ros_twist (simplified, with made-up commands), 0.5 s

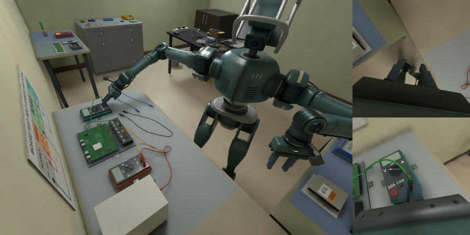R 371 -726 54, 57 -45 -69, -61 -79 1, 10. L 385 262 202, 10 4 -99, 42 -91 1, 46. Base. Camera 881 98 709, -66 -36 -66, -53 84 6

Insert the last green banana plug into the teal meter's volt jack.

right_twist: {linear: {x: 0.002, y: 0.001, z: 0.002}, angular: {x: 0.00, y: 0.00, z: 0.00}}
right_gripper: {position: 0.000}
left_twist: {linear: {x: 0.000, y: 0.000, z: 0.000}, angular: {x: 0.00, y: 0.00, z: 0.00}}
left_gripper: {position: 0.046}
cmd_vel: {linear: {x: 0.000, y: 0.000}, angular: {z: 0.000}}
